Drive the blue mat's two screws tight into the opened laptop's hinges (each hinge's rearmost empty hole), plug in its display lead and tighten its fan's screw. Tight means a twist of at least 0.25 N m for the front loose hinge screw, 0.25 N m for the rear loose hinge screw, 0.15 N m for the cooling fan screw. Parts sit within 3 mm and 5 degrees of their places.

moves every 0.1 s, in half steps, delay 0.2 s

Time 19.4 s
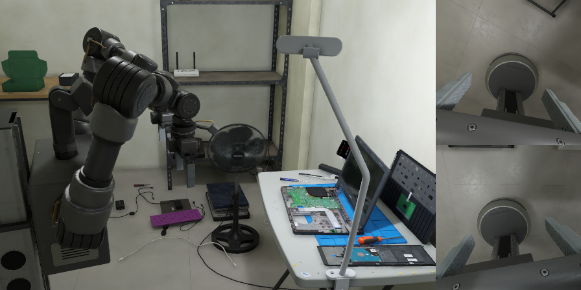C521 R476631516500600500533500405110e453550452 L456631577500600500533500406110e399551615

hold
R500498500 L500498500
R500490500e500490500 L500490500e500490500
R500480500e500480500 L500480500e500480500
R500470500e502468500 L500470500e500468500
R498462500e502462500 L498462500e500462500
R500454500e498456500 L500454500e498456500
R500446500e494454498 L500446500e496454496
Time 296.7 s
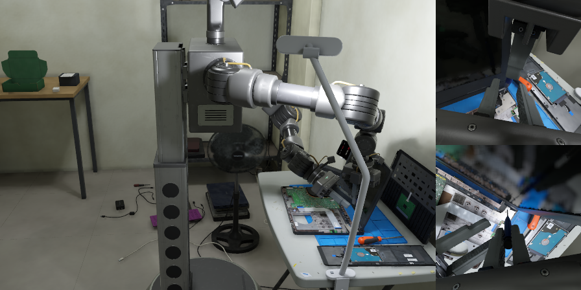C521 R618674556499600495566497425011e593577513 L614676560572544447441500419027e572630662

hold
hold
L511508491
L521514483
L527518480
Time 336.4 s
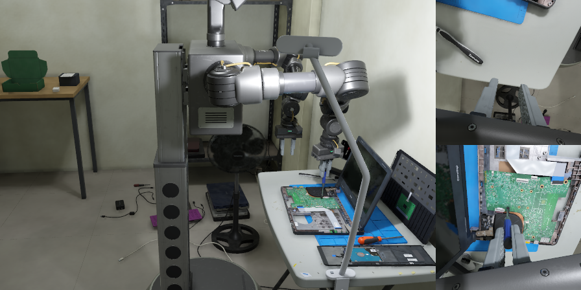C521 R603674612499600508401500488011e600570556 L577676672500600500400500492033e585578725

R500504500500622500500
R500504500500622500500
R500504500500622500500
R500504498502622500500e499522510
R500504498502622500500
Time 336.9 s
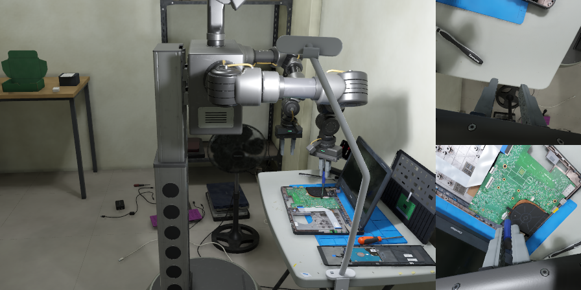C521 R604674612507600505440501580011e600576555 L577676672500600500400500492033e585578725

R500504498500622500500e497518520
R498504500500620500500e498508526
R498504500500620500500e498500526
R498504500502620500500e500492526
R500504498502622500500e499496522
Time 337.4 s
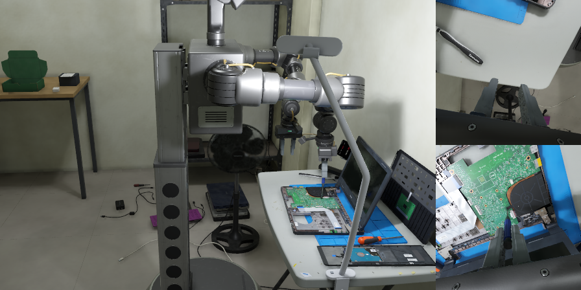C521 R603674611508600496538501592011e600578560 L577676671500600500400500492033e585578724

R500504498502622500500e499494516
R500504498500624500500e499496516
R498504500500622500500e499498510
R498504500500622498500e498494504
R498504500500620498500
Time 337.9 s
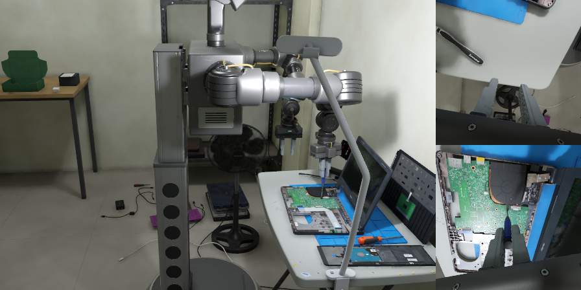C521 R603674611501600491599501513011e599576564 L577676672500600500400500492033e585578725

R500504500500620500500e502502496
R500504500500620500500
R500504500500620500500e500518474
R500504500500612500500
R500504498500572500500
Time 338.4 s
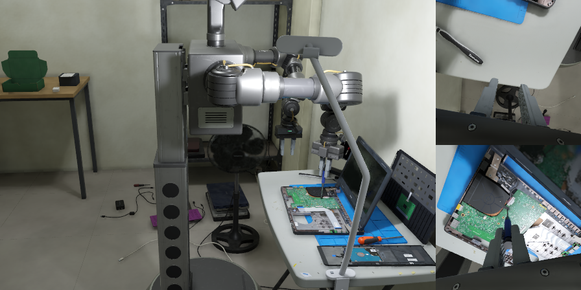C521 R603674612493600494561500421011e600578562 L577676672500600500400500492033e585578725

R500504498500530500500
hold
R500504498500502500500
hold
hold
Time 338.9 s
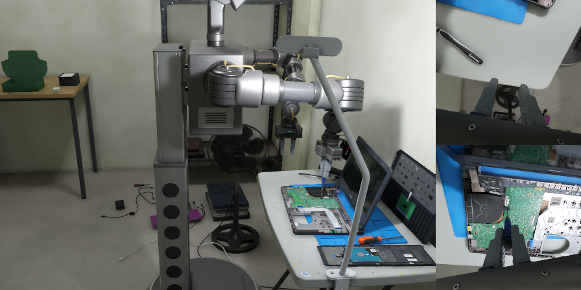C521 R603674612492600497532500405011e600580559 L577676672500600500400500492033e585578725

R500498498
R500494498500492500500
R500492500500454500500
R500496500500412500500e500472526
R500498500500388500500
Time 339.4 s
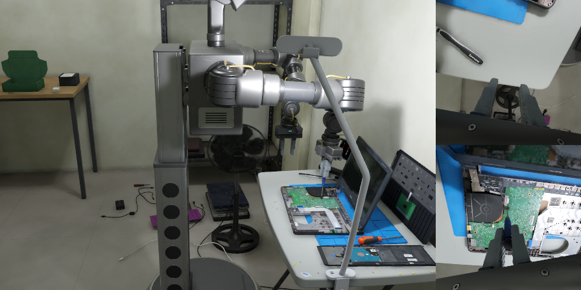C521 R603673611492600496543500410011e600579559 L577676671500600500400500492033e585578725

R500498500500382500500
R502500500500384500500e500468526
R502500498500382500500
R502498498500382498500
R500498500500384500500e497464514
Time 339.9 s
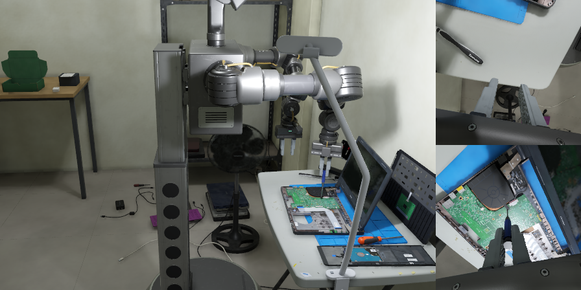C521 R603673611498600491599500488011e599571566 L577676671500600500400500492033e585578725

R500500502500384500500
R500500500500384500500
R500500500500382500500
R502498500500382500500e501490488
R502500502500382500500e506508470
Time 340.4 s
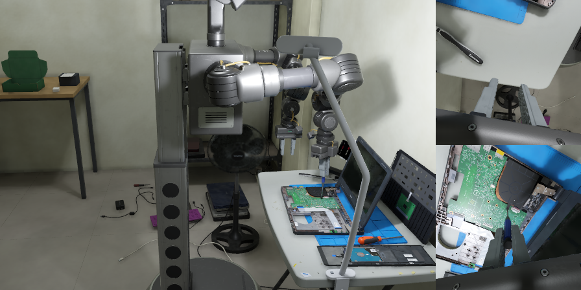C521 R604673611507600494562500578011e598564569 L577676672500600500400500492033e585578725

R500500502500384500500
R500500500500384500500e504502472
R500500500500390500500
R500506500500426500500
R500510500500476500500
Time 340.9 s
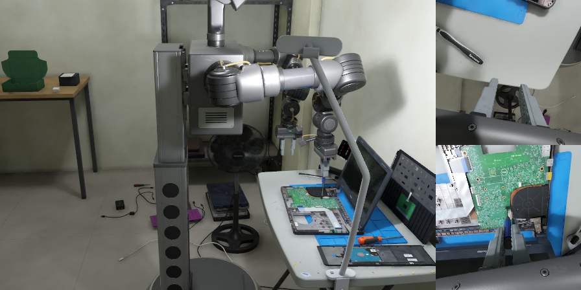C521 R604673612508600503467500594011e599564563 L577676672500600500400500492033e585578725

R500508500500538500500
R498504500500584500500
R498504500500608500500
R500504500502614500500
R500504498502616500500
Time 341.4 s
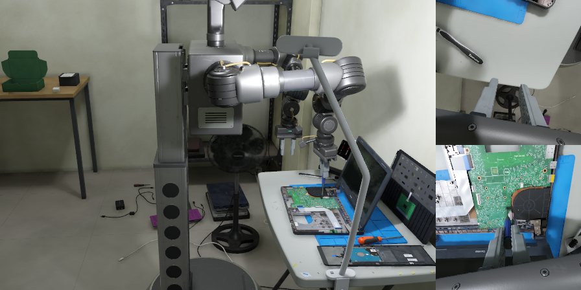C521 R604674611509600499500501600011e599568563 L577676672500600500400500492033e585578725

R500504498502616500500e500528502
R498504500502614500500
R498504500500616500500e498520508
R498504500500614500500
R498504500500616500500e498522496
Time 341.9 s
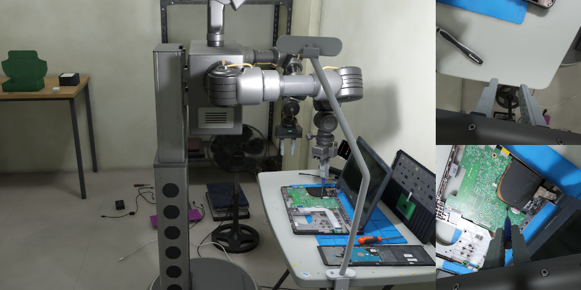C521 R603674611505600492583500556011e599574564 L577676671500600500400500492033e585578725

R498504498500616500500e500512500
R498504498500616500500e500504498
R498504500500614500500e500496496
R500504500500614500500
R500504500500616500500
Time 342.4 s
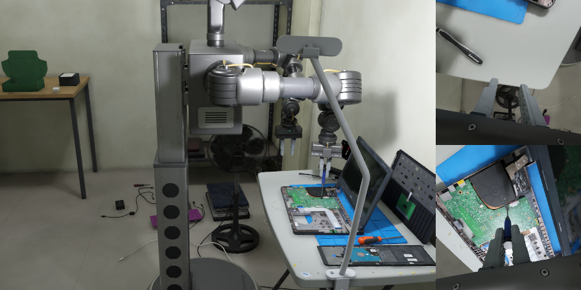C521 R603674611497600492592500462011e599576564 L577676671500600500400500492033e585578725

R498504500500608500500e500528474
R498504500500570500500
R498504500500528500500
R500504500500506500500
hold
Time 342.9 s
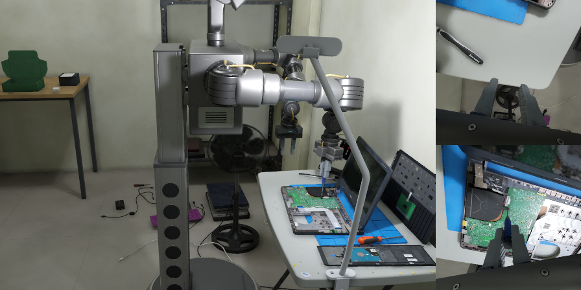C521 R603674612493600496546500411011e600580560 L577676671500600500400500492033e585578725

hold
R500496500
R498492500500492500500e500474506
R500488500500456500500e499458516
R500486500500414500500e502454526
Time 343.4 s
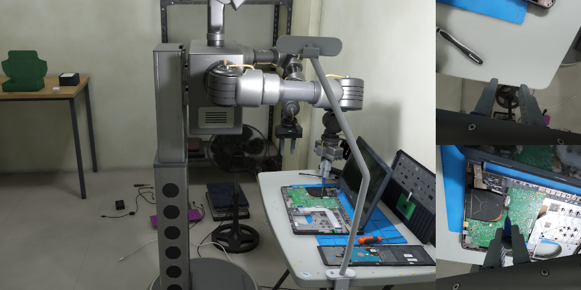C521 R603674611492600496546500411011e600578561 L577676671500600500400500492033e585578725

R500486500500390500500e498458526
R500488498500386500500e497470518
R502490498500386500500e497474514
R502490500500384500500e495466518
R507488514500384500500
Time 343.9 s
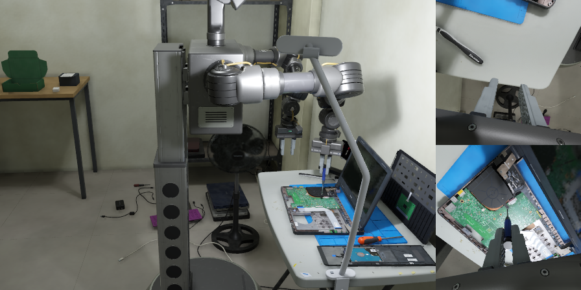C521 R603671611498600492598500479011e599569566 L577676672500600500400500492033e585578725

R512488525500394500500
R509494521500430500500
R505498510500472500500
hold
hold
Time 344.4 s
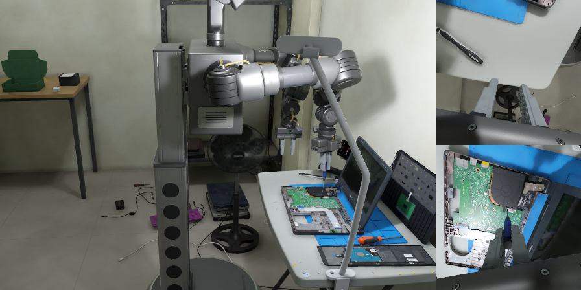C521 R605669615504600492588500548011e598563571 L577676672500600500400500492033e585578725

hold
R491512487 L503500488496496496500
R486522475 L509502475491492491500
R490526475 L513504457483486485500
R497518488 L517504445479480483500
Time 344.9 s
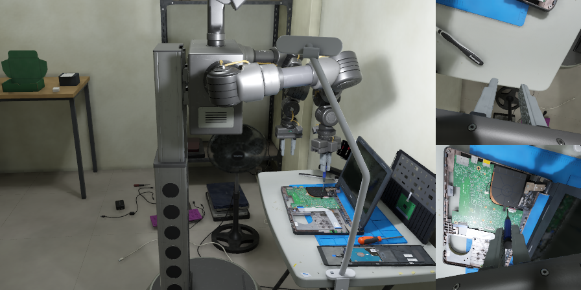C521 R604671613504600492588500548011e598564569 L578676669502600497401502490033e585579724

R500514498 L516504441477478481500e498528500
R500512502500502500500 L514504441477480481497e500530494
R500508500500514500500 L514504439475480480500e496536492
R498506500502528500500 L516504437475478480500
R498506500502538500500 L522508437475478482500
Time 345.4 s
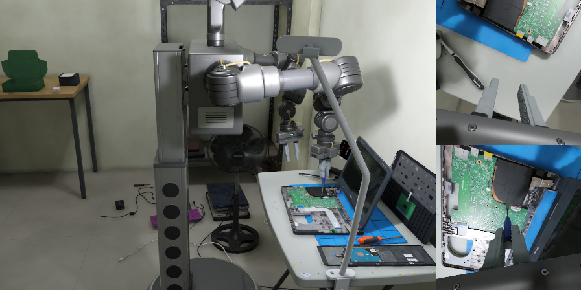C521 R604674611504600492589500545011e599567568 L582677655520596480405514471030e584586724

R500506500500540502500 L528510436475478484500
R500508500500540502500 L532514434475480482500
R500508500500540500500e502512498 L534516432473480482500
R498510500502540500500e502512496 L534518432473480484500
R500510500502540500500 L532516434473480484497
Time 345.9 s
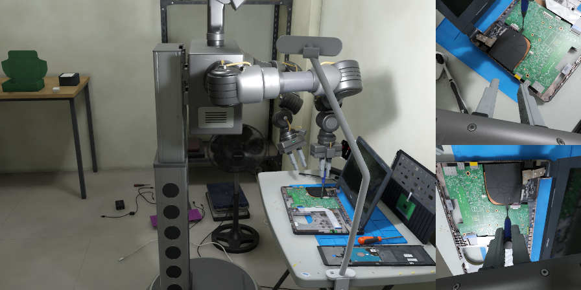C521 R603674611501600491599500514011e599570567 L589680638540585466416520450030e581602722

R500510498500540502500 L526510438471482484500e448586509
R500510498500538500500 L521504445471484482500e444584507
R498510498500540500500 L517498453469484482500
R498510500500540500500 L512494459469484482500
R500510500500540502500 L510488467469486482500
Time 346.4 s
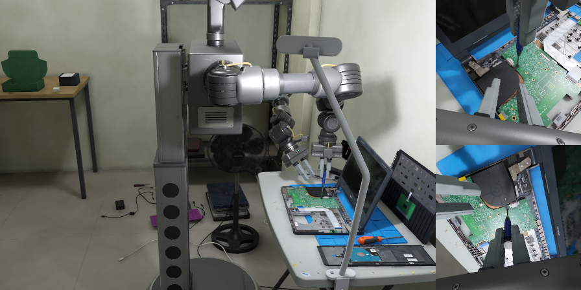C521 R603674611499600492598500481011e599572566 L595683623557569455428516433027e570622722

R500510498500540500500 L510482473467490482500
R500510498500540500500 L513478479467492482500
R500510498500538500500 L513478483467492484500e467540488
R500510498500526500500 L513480487471492488500e477528489
R500510498500512500500 L511486491479496491500
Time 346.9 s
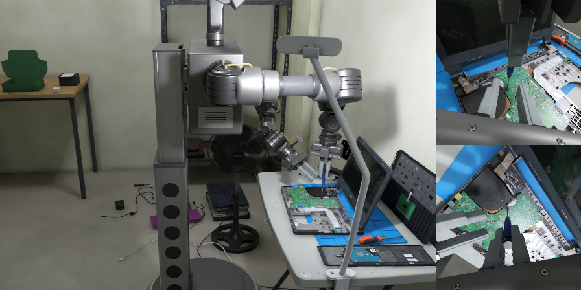C521 R603674611496600493587500450011e599575564 L597678617570546445436505423027e559637719

L508492496488498495500
hold
hold
hold
hold
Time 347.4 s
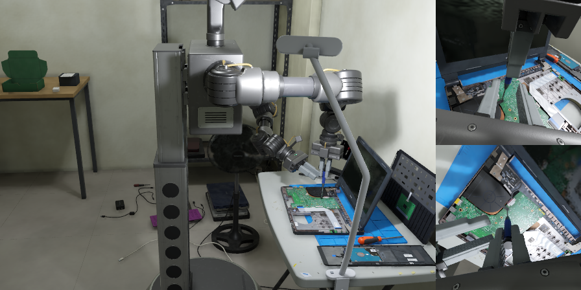C521 R603674611496600493584500446011e599575564 L598676616573538442438500422027e557639718

hold
L502502500
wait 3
L513508491
L525514484
L531514480
L527514480
L521512483
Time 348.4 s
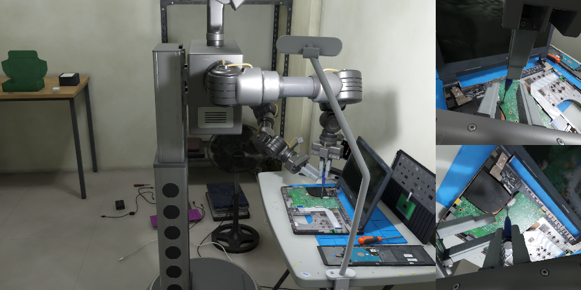C521 R603674611496600493584500446011e599575564 L602678614573538442438500422027e559638715

L515508487
L509504491
L508504496
hold
hold
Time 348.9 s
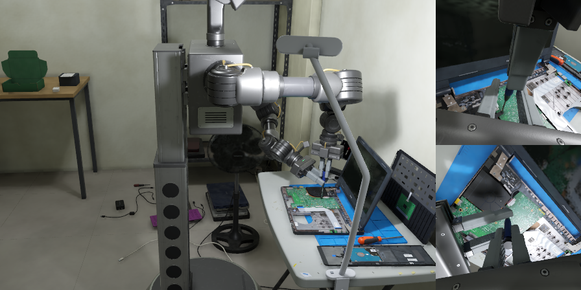C521 R603674611496600493584500446011e599575563 L606680610573538442438500422027e561639713

hold
L500500500500500500473
hold
hold
hold
hold
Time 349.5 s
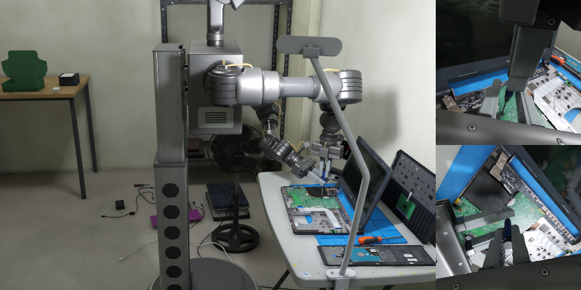C521 R603674611496600493584500446011e599575564 L606681610572537442438500422012e561639712

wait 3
L504504502
R498512498500502500500 L504504502500502500500
R498512498500512500500 L504506502500510500500e515482511
R500512498500524502500 L502506500502522500500e525466522
R500512498500530502500 L504506500502528500500
R500512498500530502500 L502506500502530500500
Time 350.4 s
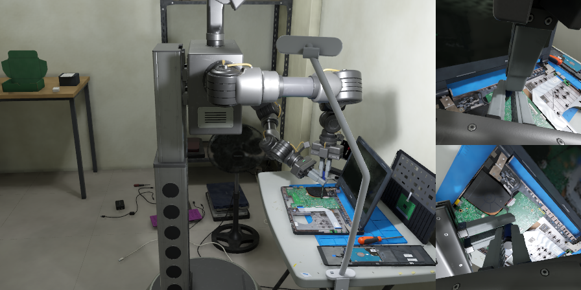C521 R603674611496600493581499442011e600576563 L606680610570537438434500425010e563635715

R500512498500530500500 L502506500502530500500
R500512498500532500500 L502506500502530500500
R500512498500532502500e500510494 L502508500502530500500e527458510
R500512500500532502500 L502508500502530500500
R500512498500532500500 L502508500502530500500
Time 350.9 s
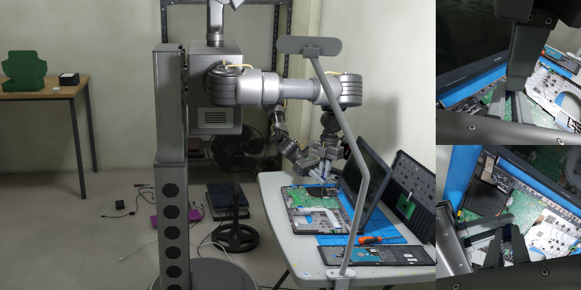C521 R603674611494600495563499423011e600578561 L605681609552537423417499444010e569626720

R500512498500530500500 L502508502504528500500
R500512498500520500500 L502508502504518500500
hold
hold
R500512500500508502500 L504508502502508500500
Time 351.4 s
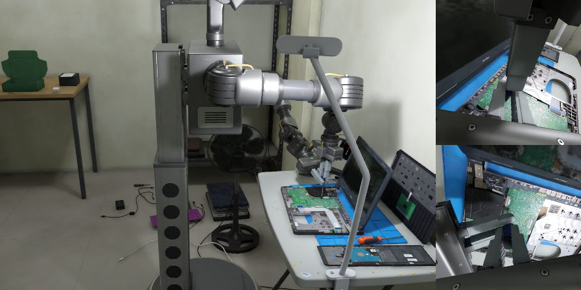C521 R603674611493600496546500411011e600579560 L605681609534537413407500463010e573620721

R500512500500516502500 L502508502502514500500
L502508502502512500500
R500512498500506500500
hold
L504508502
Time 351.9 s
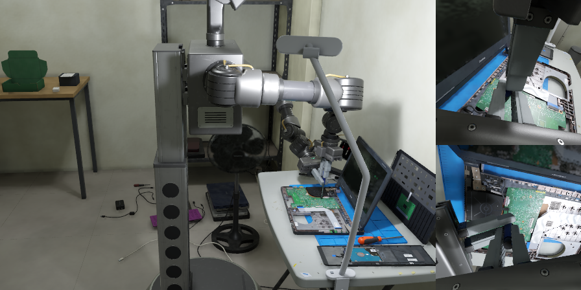C521 R603674612493600497540500408011e600580560 L605681609528536411405499469010e574618720

hold
R500510498 L504506502
R500506498 L504504502
R500504498
R500502498 L504502502
L504502502502500500517
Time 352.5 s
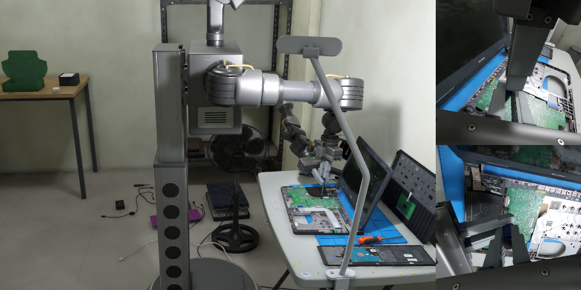C521 R603674612493600497539500408011e600580559 L604680609528536411405500470010e574618720

hold
hold
hold
hold
hold
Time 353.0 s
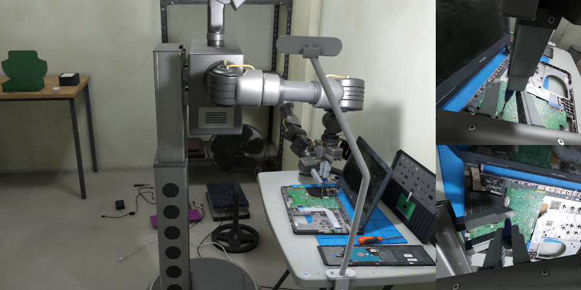C521 R603674611493600497539500408011e600580559 L605681609528537411405500470027e574618720

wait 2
L496496506
L493492518
L490486535
L487482547e491474543
L486482541e492476537
L493490520e495488518
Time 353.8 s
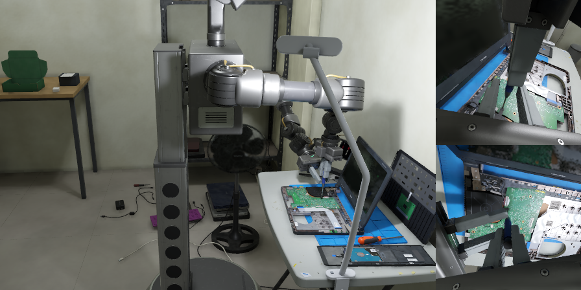C521 R603674611493600497539500408011e600580559 L603679614528537412405500470027e572615726

hold
hold
hold
R500496500
R500492500500498500500
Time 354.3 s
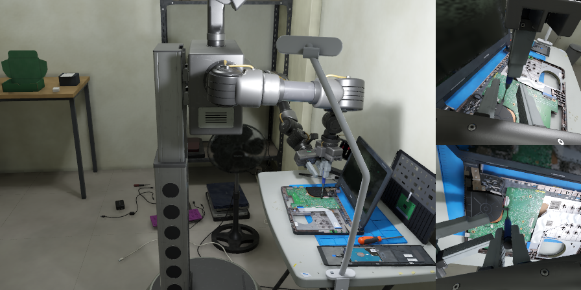C521 R603674611493600497539500408011e600580559 L602677618528537412405500470027e572613729

R500486500500486500500
R500484500500470500500
R500484500500462500500
R500488500500462500500
R500492500500476500500
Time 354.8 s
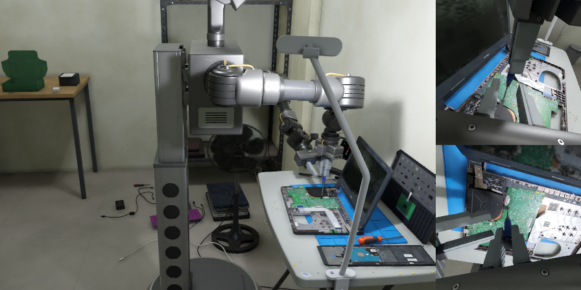C521 R603672611493600496551500414011e600577560 L602677618528537412405500470027e572613729

hold
hold
hold
R500490500e500480506 L498490506504504500500e500500500
R500480502500498500500e500468502 L497478510506506502503e509468511
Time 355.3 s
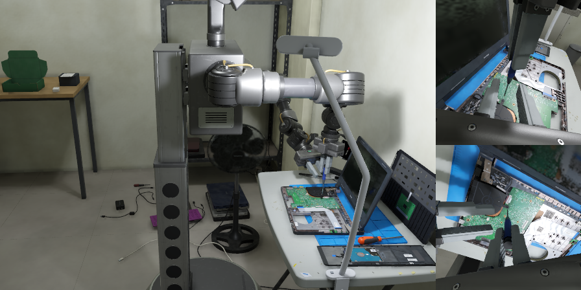C521 R603670611494600495563500422011e600575560 L602677618528537412405500470027e572613729

R502470502508492498500e503466482 L497460518510510501500
R500468500516486495500 L495452522512512503500
R502468498523482491500 L496448526512512503500
R500468502527478488500 L494450530512514503500
R495466510525476488500 L494450532512514503500
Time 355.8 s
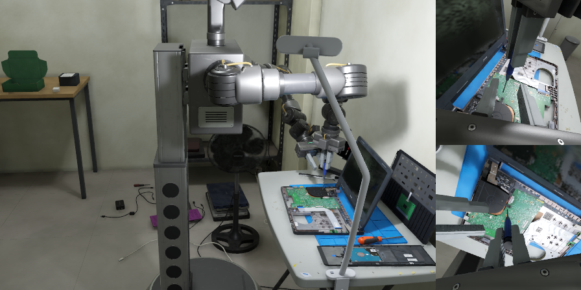C521 R604664612497600504569505428011e600569554 L601668623521545413403500477030e574600733

R491464519523474489500 L494450532514514503500
R487464525523472487500 L494448530512514501500
R487464525523472487500 L496448532512514501503
R487464521523474489500 L496450532512514503500e501426512
R489462519525474488500 L494450532514514503500e500426508
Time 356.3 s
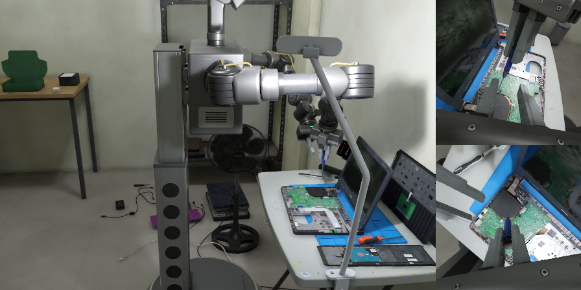C521 R601655616505597525584510447011e600566541 L600655631509554416401501489030e575583739

R489464517525474488500 L496450530514512503500
R489462519525474488500 L494448528512514503500
R487462521525474488500 L491446519512514503500
R487462521523472487500 L489446509512514503500
R485462521523472487500e490508463 L490452495512512501500
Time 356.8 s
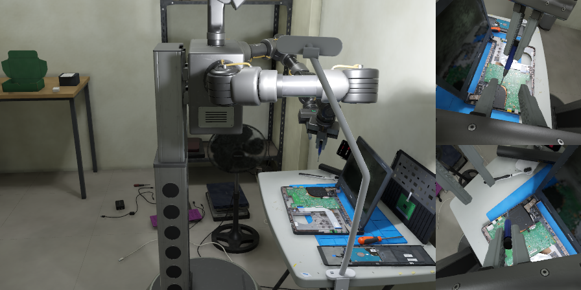C521 R598645621506588547595510470011e598567529 L598642638498563423400498501033e573566741

R485464519523474489500e490506465 L489462487508510502500e509456481
R489470515519478491500 L493484482504506502500
R493476510516484493500 L497500482
R494490506508492496500 L497518482
L499518480500500500500
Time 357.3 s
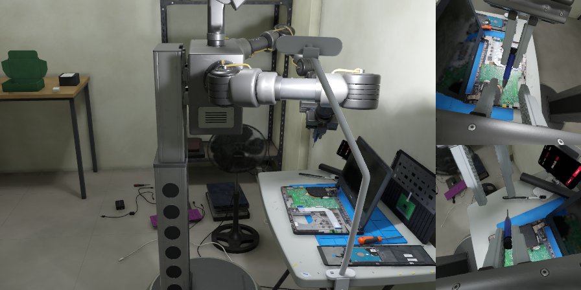C521 R595637625503578562600504491011e596569521 L596635635492568427400497507033e576558737

L497516480
L497516482
L497516484
L497516484
L499512486
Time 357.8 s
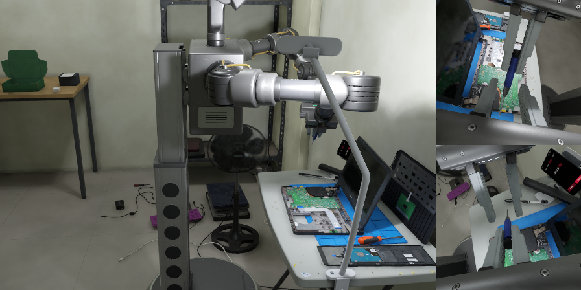C521 R595637625503577563600503492011e596569521 L596639631492568427400497507033e579562733

L499508490
L500504496
hold
L500500500
hold
hold
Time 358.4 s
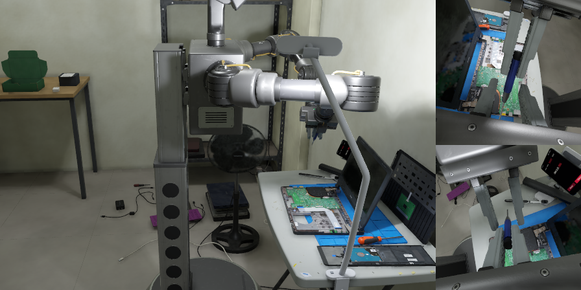C521 R595637625503577563600503492011e596569521 L596641629492568427400497507033e580563732

hold
hold
L498498500
hold
hold
hold
L500500500500500500467
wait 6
L498500500
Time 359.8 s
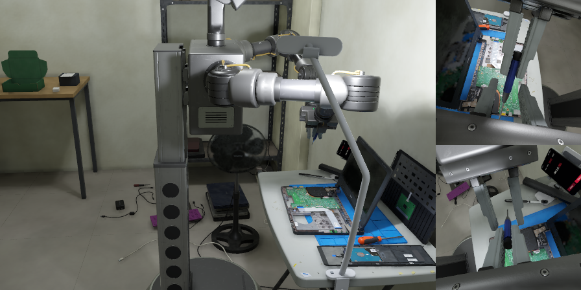C521 R595637625503577563600503492011e596569521 L595641629492568427400497507019e580563732

hold
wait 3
R502500500502500500522
hold
hold
hold
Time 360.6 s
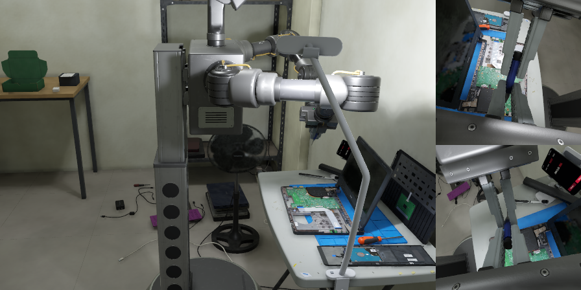C521 R595637625502577564600503493019e596569520 L595641629492568427400497507010e580563732

R498500500
hold
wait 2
L500506506
L501514514
L502526526
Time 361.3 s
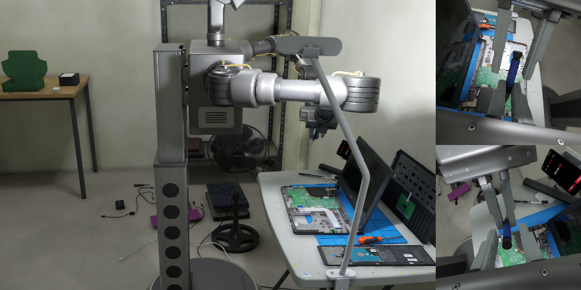C521 R595637625502577564600503493033e596569520 L595641629492568427400497507010e580563732

L500532534500500498500e489512517
L490532537504504494500e487508521
L480524535507506486500e485500521
L466516534511510479500e482498525
L460512535514514473500e480500527
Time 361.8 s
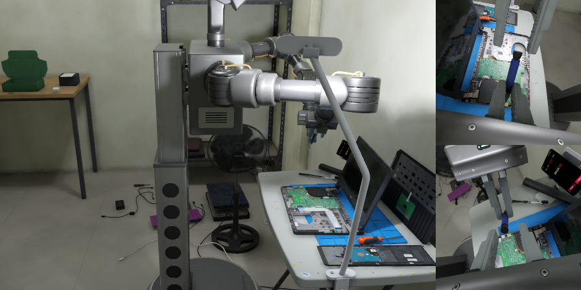C521 R595637625502577564600503493033e596569520 L594648637494570429400501509010e577566737

L462510534518518471500e485492519
L472510530520520471500e494488506
L483512523520520475500e505484490
L491514517520522475500e509494487
L499520514520524475500e513504483
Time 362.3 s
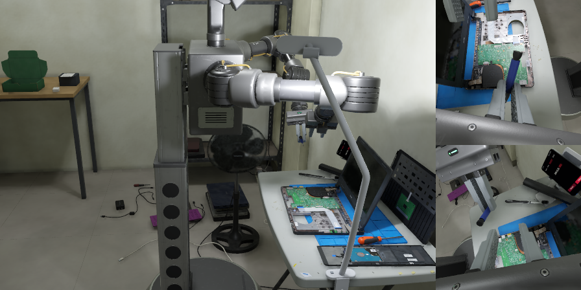C521 R595637625502577564600503493033e596569520 L586651645502580440406522526010e575564740

L503526512519524477500
L505532512516524475500
L505536512514522473500
L501542510514522473500
L497546512512522471500
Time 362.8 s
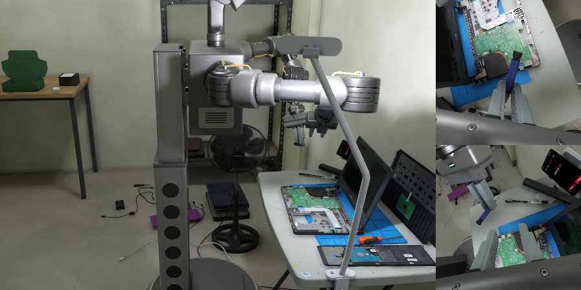C521 R595637625502577564600503493033e596569520 L586658648510587452420536549010e578566736

L495550512510522469500
L493552514508522469500
L491554513508520467500e478582525
L489552515508518467500e464590532
L487552513508518467500
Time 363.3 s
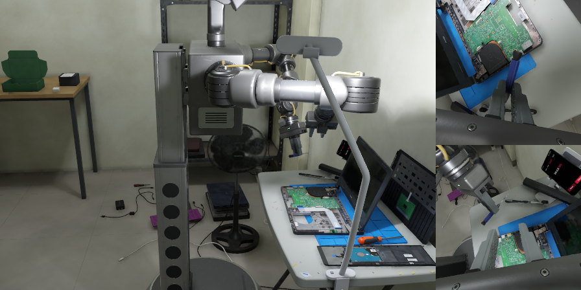C521 R595637625502577564600503493033e596569520 L585671651524587457443548566010e577580737

L491548513510518467500
L493546510512518467500
L495544508512520467500
L498540506516520471500
L506534504520520475500
